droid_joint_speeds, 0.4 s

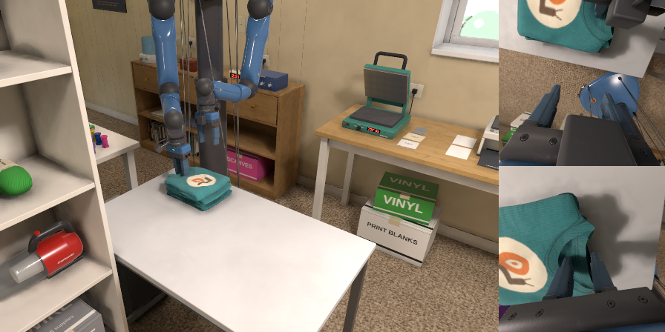R joints -3 7 88 4 -90 -131, 500 -174 63, 8 8 -99, -71 -69 -11, 30. L joints -44 8 102 -8 -105 -5, 404 -54 154, 17 3 -99, -71 -69 -14, 70. Torso joints 786. Base. Camera 1889 -149 823, -87 16 -47, 17 99 2

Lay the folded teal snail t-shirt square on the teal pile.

[0.02, -0.02, 0.01, 0.06, 0.07, -0.02, 0.80, 0.00, 0.00, 0.00, 0.00, 0.00, 0.00, 0.26, 0.000, 0.000, 0.000, 0.000]
